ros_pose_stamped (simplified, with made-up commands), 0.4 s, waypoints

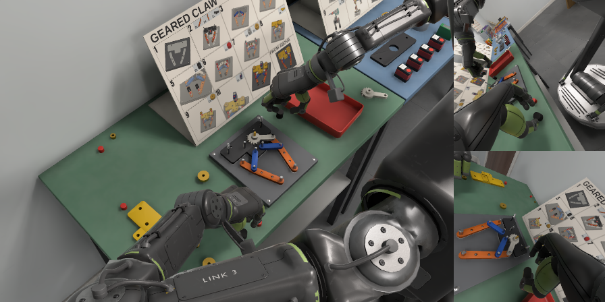R 412 -95 78, 1 0 -100, 76 65 1, 12, tips 17 28 106, 17 66 108, 7 43 74, -10 41 65, -21 40 59. L 278 179 46, -2 0 -100, -1 100 0, 25, tips 15 -26 125, 23 -67 125, 6 -67 125, -10 -40 66, -21 -39 60. Base. Camera 16 492 915, 40 -40 -82, -70 -71 0
right_pose: {position: {x: 0.4124, y: -0.0947, z: 0.0784}, orientation: {x: 0.417, y: 0.909, z: 0.002, w: 0.005}}
right_gripper: {position: 0.0124}
right_thumb: {thumb_x: 0.0172, thumb_y: 0.0276, thumb_z: 0.1062}
right_index: {index_x: 0.0174, index_y: 0.0665, index_z: 0.1080}
right_middle: {middle_x: 0.0065, middle_y: 0.0435, middle_z: 0.0741}
right_ring: {ring_x: -0.0099, ring_y: 0.0414, ring_z: 0.0648}
right_little: {little_x: -0.0212, little_y: 0.0396, little_z: 0.0585}
left_pose: {position: {x: 0.2776, y: 0.1788, z: 0.0459}, orientation: {x: 0.003, y: -1.000, z: 0.001, w: 0.008}}
left_gripper: {position: 0.0255}
left_thumb: {thumb_x: 0.0148, thumb_y: -0.0264, thumb_z: 0.1246}
left_index: {index_x: 0.0233, index_y: -0.0667, index_z: 0.1253}
left_middle: {middle_x: 0.0060, middle_y: -0.0671, middle_z: 0.1253}
left_ring: {ring_x: -0.0096, ring_y: -0.0401, ring_z: 0.0664}
left_little: {little_x: -0.0213, little_y: -0.0394, little_z: 0.0597}
base: {forward: 0.0000, left: 0.0000, turn_left: 0.000}

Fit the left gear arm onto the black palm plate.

right_pose: {position: {x: 0.3684, y: -0.2434, z: 0.0782}, orientation: {x: 0.367, y: 0.930, z: 0.010, w: 0.002}}
right_thumb: {thumb_x: 0.0177, thumb_y: 0.0275, thumb_z: 0.1064}
right_middle: {middle_x: 0.0065, middle_y: 0.0434, middle_z: 0.0738}
right_ring: {ring_x: -0.0099, ring_y: 0.0404, ring_z: 0.0654}
right_little: {little_x: -0.0209, little_y: 0.0397, little_z: 0.0591}
left_pose: {position: {x: 0.2777, y: 0.1783, z: 0.0461}, orientation: {x: 0.003, y: -1.000, z: 0.001, w: 0.008}}
left_gripper: {position: 0.0256}
left_thumb: {thumb_x: 0.0146, thumb_y: -0.0266, thumb_z: 0.1246}
left_index: {index_x: 0.0233, index_y: -0.0669, index_z: 0.1254}
left_middle: {middle_x: 0.0060, middle_y: -0.0673, middle_z: 0.1254}
left_ring: {ring_x: -0.0097, ring_y: -0.0409, ring_z: 0.0660}
left_little: {little_x: -0.0211, little_y: -0.0395, little_z: 0.0597}
base: {forward: -0.0001, left: -0.0002, turn_left: 0.000}
